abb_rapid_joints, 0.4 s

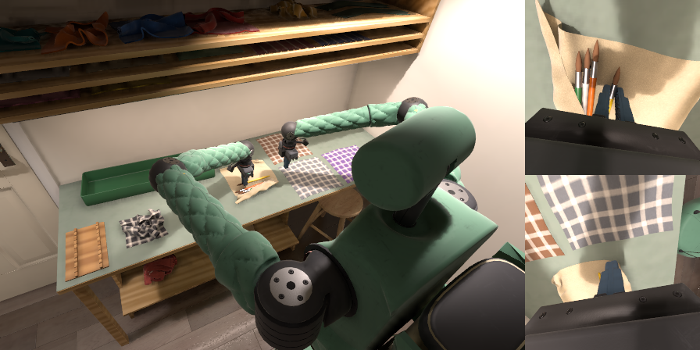R joints 91 50 -110 102 86 -71 -32, 772 -284 108, 0 0 -100, -100 9 0, 0. L joints 85 11 -112 75 90 -67 -31, 847 -86 21, 0 1 -100, 100 -10 0, 11. Torso joints 704. Base. Camera -77 426 1045, 61 -41 -68, -52 -85 4
T_ROB_R: MoveAbsJ [90.8,50.1,-109.5,102.3,85.9,-71.1,-31.9], vmax, fine, tool0;
T_ROB_R: g_MoveTo 0.0;
T_ROB_L: MoveAbsJ [85.0,11.3,-111.5,74.9,90.4,-67.0,-31.0], vmax, fine, tool0;
T_ROB_L: g_MoveTo 10.8;
Set_torso [704.2];
Set_base [0.0,0.0,0.0];

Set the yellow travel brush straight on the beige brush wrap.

T_ROB_R: MoveAbsJ [90.8,50.1,-109.5,102.2,85.9,-71.1,-32.0], vmax, fine, tool0;
T_ROB_R: g_MoveTo 0.2;
T_ROB_L: MoveAbsJ [84.6,11.1,-111.6,74.6,90.1,-66.7,-31.1], vmax, fine, tool0;
T_ROB_L: g_MoveTo 8.8;
